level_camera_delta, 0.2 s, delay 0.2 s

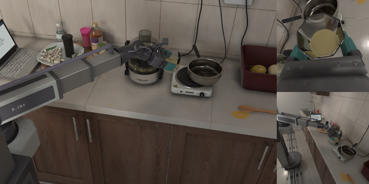R 150 798 1206, 86 47 20, 15 13 -98, 78. Base. Camera 1892, 0 63 77, 100 0 0

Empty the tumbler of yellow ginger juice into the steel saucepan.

R586499551518498505490
